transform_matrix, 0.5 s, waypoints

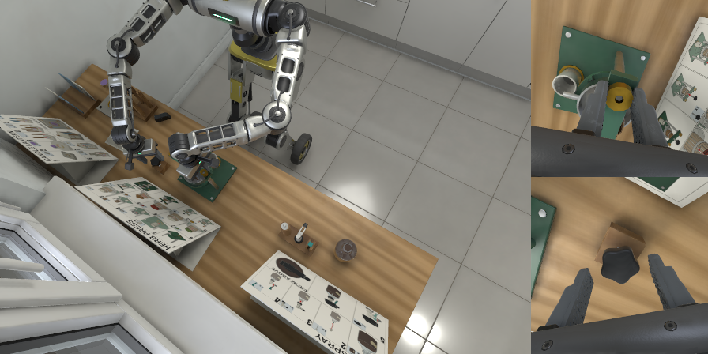R 579 -147 84, -1 0 -100, 60 -80 0, 60. L 543 122 178, 0 0 -100, 100 2 0, 25. Base. Camera 699 615 1128, -24 -29 -93, -51 85 -13
right matrix: 0.803 0.596 -0.005 0.579 0.596 -0.803 -0.001 -0.147 -0.005 -0.002 -1.000 0.084; gripper: 0.060
left matrix: -0.017 1.000 0.000 0.543 1.000 0.017 0.004 0.122 0.004 0.000 -1.000 0.178; gripper: 0.025
base: 0.000 0.000 0.000

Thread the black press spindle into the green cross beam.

right matrix: 0.798 0.603 0.003 0.580 0.603 -0.798 -0.002 -0.147 0.001 0.004 -1.000 0.071
left matrix: 0.837 0.547 0.003 0.543 0.547 -0.837 0.002 0.122 0.004 0.000 -1.000 0.177; gripper: 0.016
